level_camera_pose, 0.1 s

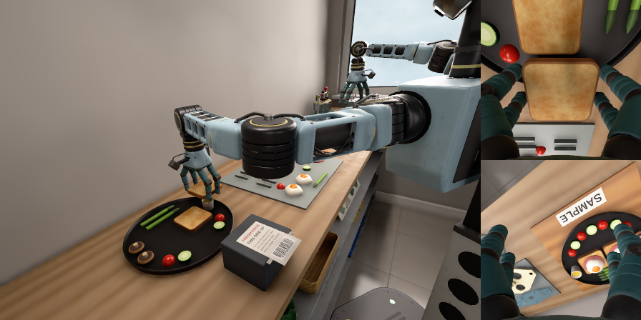R 534 199 1096, 0 100 0, -94 0 -35, 112, tips 19 -66 131, 19 66 131, -19 66 131, -19 -66 131. L -149 341 600, 0 100 0, -79 0 61, 80, tips 19 48 131, 19 -48 132, -19 -48 132, -19 48 132. Base. Camera 418, -3 39 92, 100 8 0
R633550524500600500406500465112t500500500i500500500m500500500r500500500 L463585400500600500421500561080t500500500i500500500m500500500r500500500 B500500500

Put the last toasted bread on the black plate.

L453585386500600500421500561065t500498501i500502500m500502501r500497500
